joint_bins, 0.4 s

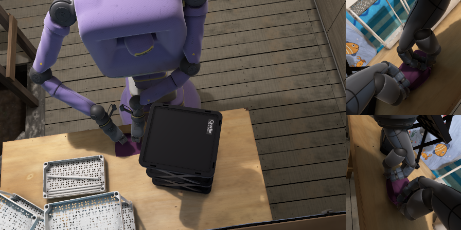R joints 36 41 -77 93 -160 35 -141, 420 -169 16, 1 -1 -100, 84 55 0, 0, tips 17 35 104, 26 49 105, 7 49 105. L joints 39 -4 -84 65 0 -62 76, 419 -88 15, 0 -1 -100, -98 18 0, 0, tips 18 -36 103, 26 -48 105, 7 -48 105. Torso joints 429. Camera 977 131 1628, -37 -2 -93, 12 99 -7

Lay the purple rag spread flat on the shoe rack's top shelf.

140 142 131 164 141 154 129 0 128 128 128 128 128 128 128 128 128 147 138 121 169 148 96 130 1 128 128 128 128 128 128 128 128 128 128
